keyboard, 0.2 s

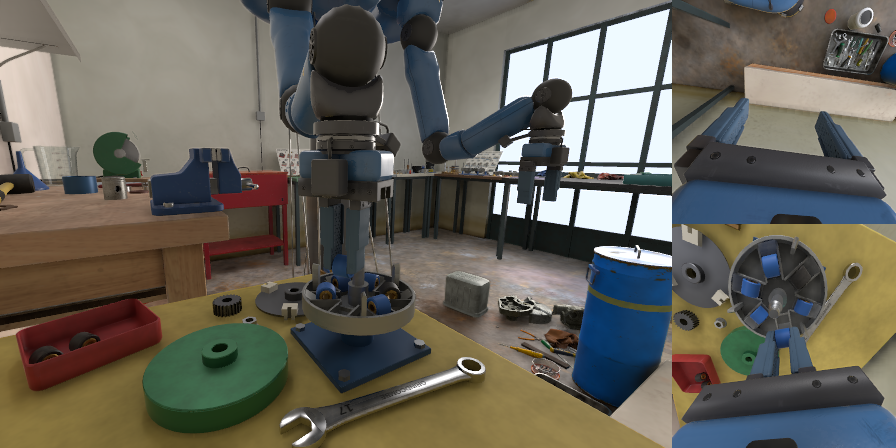R 10 114 347, -1 100 1, 87 1 -49, 19. L 477 86 731, 0 100 0, 88 0 48, 94. Base. Camera 248, 0 20 98, 100 -1 0

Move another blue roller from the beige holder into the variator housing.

R> f22 x19
